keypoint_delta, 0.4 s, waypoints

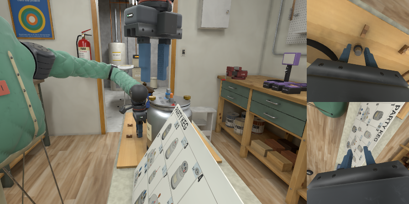R 2 45 364, -1 100 0, 76 0 65, 34. L -69 394 807, 0 100 1, -27 -1 96, 40. Base. Camera 1189, 0 27 96, 100 -1 0

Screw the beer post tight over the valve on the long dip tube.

R500500500 L500502500499501500499501500 B500500500
